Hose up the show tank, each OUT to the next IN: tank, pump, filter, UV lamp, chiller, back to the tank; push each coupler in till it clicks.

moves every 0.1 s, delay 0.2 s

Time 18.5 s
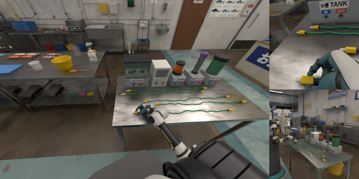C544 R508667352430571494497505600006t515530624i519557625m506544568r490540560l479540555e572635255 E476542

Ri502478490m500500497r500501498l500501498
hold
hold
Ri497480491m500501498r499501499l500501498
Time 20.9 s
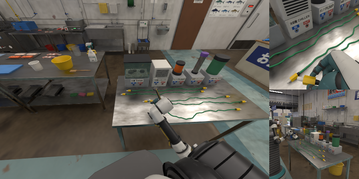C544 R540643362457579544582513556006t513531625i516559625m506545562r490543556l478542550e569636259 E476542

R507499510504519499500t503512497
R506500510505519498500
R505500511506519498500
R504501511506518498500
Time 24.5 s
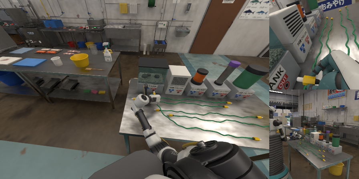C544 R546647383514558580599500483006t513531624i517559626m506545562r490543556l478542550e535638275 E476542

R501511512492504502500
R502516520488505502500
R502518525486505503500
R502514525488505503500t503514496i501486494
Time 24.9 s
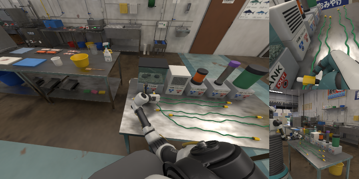C544 R546652387516566573598500479006t513531624i517559626m506545562r490543556l478542550e534636282 E476542

R502509519492503502500t504516495i502483493
R501504510496502501500t504518494i502482492
Rt504516495i502484494
R500497499500500500500t504512497i502489496
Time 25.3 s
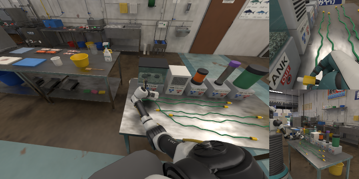C544 R547658394517575564597500474005t513531624i516558625m506545562r490543556l478542550e532630292 E476542

hold
hold
hold
hold
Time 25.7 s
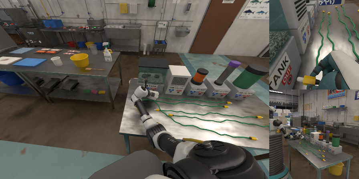C544 R548658395517575563597500474006t513531624i516559625m506545562r490543556l478542550e531629293 E476542

hold
R500499504496500500500
R501500510493499500500
R501499512493499501500t504513497i502488496
R501499508495499501500t503512497i501489496
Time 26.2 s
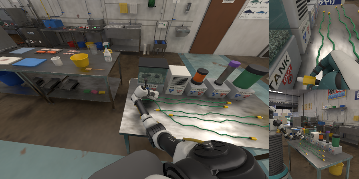C544 R548658397517578560597499475006t513531624i516559625m506545562r490543556l478542550e531627297 E476542

R500498506
R500497505
R499497505
R499497505
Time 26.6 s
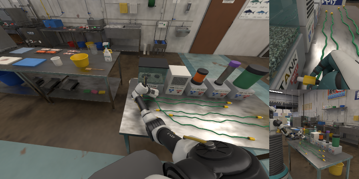C544 R548659400515581556597499476006t513531624i516559625m506545562r490543556l478542550e530625300 E476542

R499497505
R500497506
R499496506t504514496i502486495
R499496507t505515496i503483494
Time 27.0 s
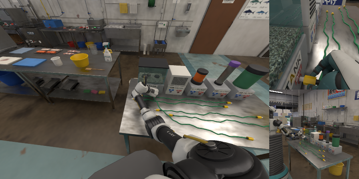C544 R548658402515581556597499475006t512531624i516559625m506545562r490543556l478542550e529622303 E476542

Rt505517495i503481493
Rt506519494i504479492
Rt506521493i504476490
Rt506522492i504475489
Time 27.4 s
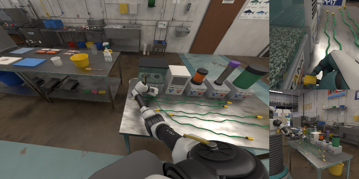C544 R548658404516581556597499475005t512532624i516560626m506545562r490543556l478542550e529621304 E476542

Rt506521493i502474489
hold
Rt504515495i500482493
R499498500t502505499i502495499
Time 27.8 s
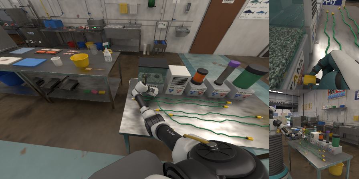C544 R548658404516581556597499475004t512533624i517560626m506545562r490543556l478542550e529621304 E476542

R500499499t501499500i503501500
R500499498t501497500i502503500
R499498498501499500500t501495500i501505500m500500501
R499499495505497499500t503493500i500507499m500499505r500499502l500499501
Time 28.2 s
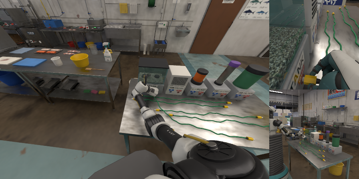C544 R548658403515581556597499475006t511532624i518562626m506545562r490543556l478542550e529622304 E476542

R499501492508494499500t502496500i498505499m500498507r500498506l501498505
R500503490510493499500t502499500i498502499m500498508r500498504l501497505
R499502489510493499500t501506500i497497500m500500507r500498508l501498508
R499501487510493498500t501505500m500501505l500499505
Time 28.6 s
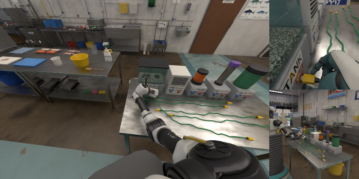C544 R548659402513577563598500481015t514526624i517568625m506543568r490542560l478540553e531625299 E476542

R498500486509494499500t501505500i499496500
R499500490506496499500t500504500i500495500
Ri501495500
Rt500503500i501495500
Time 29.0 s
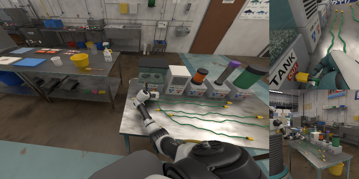C544 R547660398508568573599500489008t515531624i515565625m506543574r490540566l479539559e535632289 E476542

Rt500503500i501495500
Rt500503500i500497500
Rt500504500i499500500
Rt500504500
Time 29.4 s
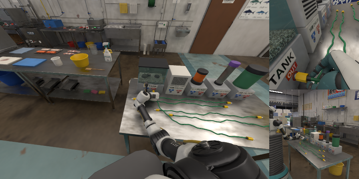C544 R547660397508567574599499490001t515536624i516560626m506544574r490540566l479539559e536633287 E476542

Rt500504500
Rt501505498i502491497
Rt501514495i503482494m500500497r500500497l500501498
Rt502516494i504480493l501501497
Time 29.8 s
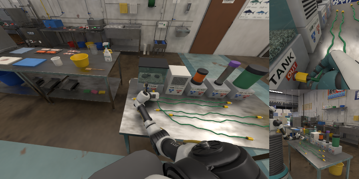C544 R547660397508567574599499490000t515538625i515561626m506544574r490540566l479539559e536633287 E476542

Ri503481493m500500497r500500497
R499496503i503481493m500500497r500500497l501501498
R499495507501500500500t501520492i502478491m500500497r500500497l500500498
R498494509t502521491i504476490m500500497r500500497l500500498
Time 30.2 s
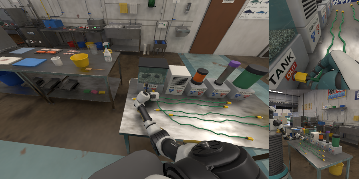C544 R547660397508567573599499490000t516538624i516558626m506544571r490540563l479540556e536633287 E476542

R498494511t502524489i499474487m500500497r500500497l500500498
R497495511t503527487i497474486m500500497l500501498
Rt507528487i504471485m500500497r500501497l500501498
Rm500500497l500501498
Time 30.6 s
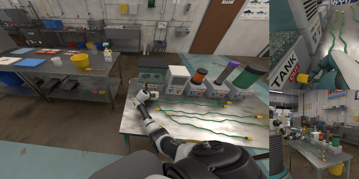C544 R547659400509567574599499489000t511538624i518557625m506544567r490540559l479540554e535632290 E476542

Rm500500497
Rm500501498r500501499l500501499
hold
R498498507r499502499
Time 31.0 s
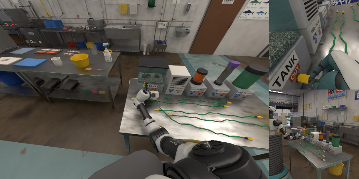C544 R547658400509567574599499489000t509539623i516557625m506544563r490541557l478541551e535632291 E476542

R498498508
R497497509
R497497510
R497498511
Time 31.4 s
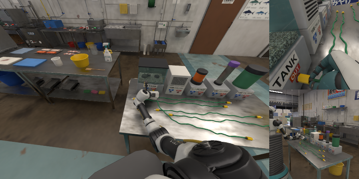C544 R547658400509567573599499489000t509539623i516557625m506545563r490543556l478542551e535632291 E476542

R497498512
hold
hold
hold
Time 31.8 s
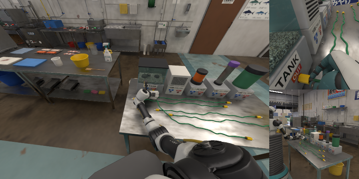C544 R547658401509567573599499489000t509539623i516557625m506545563r490543556l478542551e535631292 E476542

R498498503t508525489i505474487
R499498499500500500500t507510496i502488495m500498503r500500503l501498502
R499498498t506491500i500507499m500499508r500498508l501498506
R499496497t506483501i499515500m500499509r500498506l501498507
R499487492500498499500t505482501i499516500r500499503l500499506
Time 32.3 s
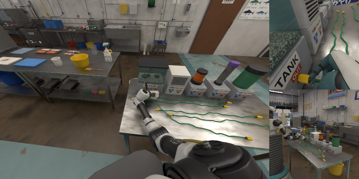C544 R547658400509568573599499488000t509538623i516557625m506544565r490542558l478541552e535632291 E476542

R501479485498497498500t501489501m500499503r500500502l500499505
R503478483494494494500i500503500m500500502r500500502l500500502
R504482485490491491500r500500502
R505486485488488490500t500501500r500500502
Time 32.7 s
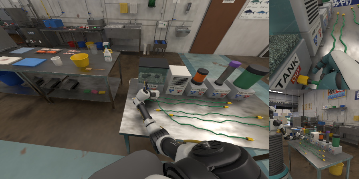C544 R548654397508568573600498491022t515521624i515573625m506543573r490541563l478539559e536633288 E476542

R506488485488488490500i500499500
R506490483487488489500
R506490483487488489500
R507491483488488489500
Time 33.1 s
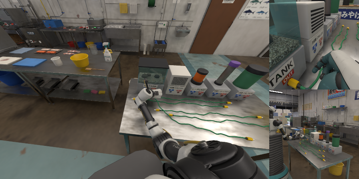C544 R550649390508579561598483509022t515521624i515573625m506543574r490541566l478539560e541635283 E476542

R508492482488487489500
R508494482487487489500
R508495481487488489500
R507496482488488489500
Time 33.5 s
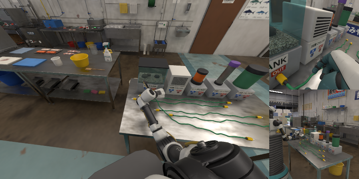C544 R553646384511586549592473527021t515521624i515573625m506543574r490541566l478539560e545637279 E476542

R507496482488488489500
R508497481487488489500
R509498481487488490500
R509499482487488490500
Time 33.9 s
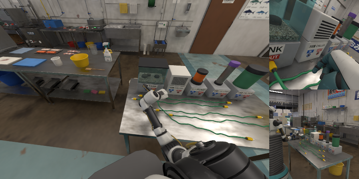C544 R556645376517592536581466548021t515521624i515573625m506543574r490541566l478539560e551638275 E476542

R509500481487488489500
R508500481488488489500
R508500482488488489500
R508501482488488490500
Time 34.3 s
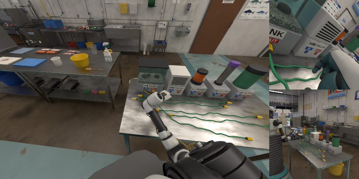C544 R561646367527594521564466569021t515521624i515573625m506543574r490541566l478539560e559638269 E476542

R508502482487488490500
R508502482487488489500
R508502482488488489500
R507503482488488489500
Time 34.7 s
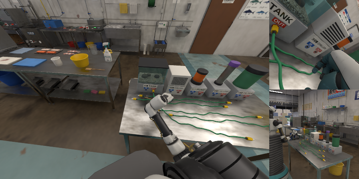C544 R565647360538592510546472584021t515521624i515573625m506543574r490541566l478539560e565637265 E476542

R507504482487488490500
R508503483487488490500
R508504483487488489500
R507504483487488489500
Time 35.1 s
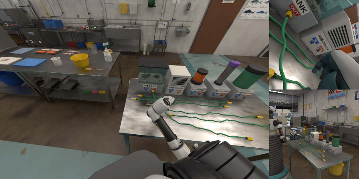C544 R568648353549587503529481594021t515521624i515573625m506543574r490541566l478539560e569636261 E476542

R507504484488488489500
R506504484488487489500
R506505485487488490500
R505505486487488490500
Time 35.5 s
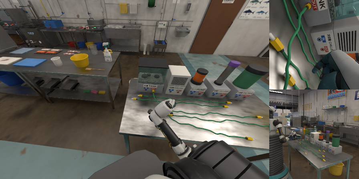C544 R573650346562578497510495599021t515521624i515573625m506543574r490541566l478539560e574634256 E476542

R505504488488488490500
R504504488489489490500
R503503491490491491500
R502502494494494495500
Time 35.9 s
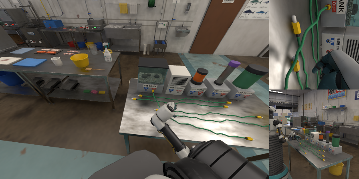C544 R576652340575567496492515599021t515521624i515573625m506543574r490541566l478539560e578633250 E476542

hold
hold
hold
R498498500 B500499499
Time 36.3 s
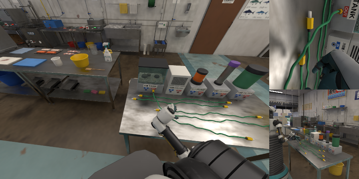C544 R577653338579562497486522596021t515521624i515573625m506543574r490541566l478539560e578632249 E476542

B499495497
B497489493
B495483489
B494478485
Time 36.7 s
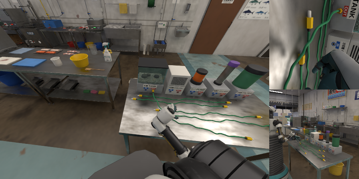C544 R578652338579562497486522596021t515521624i515573625m506543574r490541566l478539560e580632249 E476542

B492474482
B491470480
B490466477
B489462475
